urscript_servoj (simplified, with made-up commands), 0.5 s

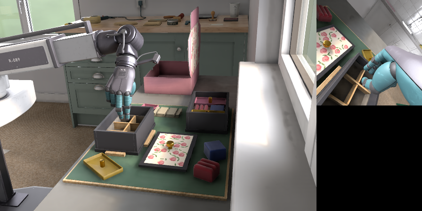R joints 4 99 127 -38 -97 77, 649 -158 111, -7 -1 -100, 2 -100 1, 17, tips 15 32 122, 24 63 123, 6 64 123, -8 29 73, -18 31 65. Torso joints 512. Base. Camera 939 -1020 502, -20 90 -38, 98 20 -4
servoj([0.0758, 1.7341, 0.127, -0.6655, -1.6996, 1.3486])
rq_move(209)
set_thumb([0.015, 0.032, 0.122])
set_index([0.024, 0.063, 0.123])
set_middle([0.006, 0.064, 0.123])
set_ring([-0.008, 0.029, 0.073])
set_little([-0.018, 0.031, 0.065])
set_torso([0.512])
set_base([0.000, 0.000, 0.0000])

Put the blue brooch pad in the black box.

servoj([0.1002, 1.7091, 0.188, -0.6303, -1.5392, 1.2757])
rq_move(100)
set_thumb([0.015, 0.011, 0.122])
set_index([0.024, 0.084, 0.123])
set_middle([0.006, 0.085, 0.123])
set_ring([-0.008, 0.030, 0.076])
set_little([-0.018, 0.032, 0.070])
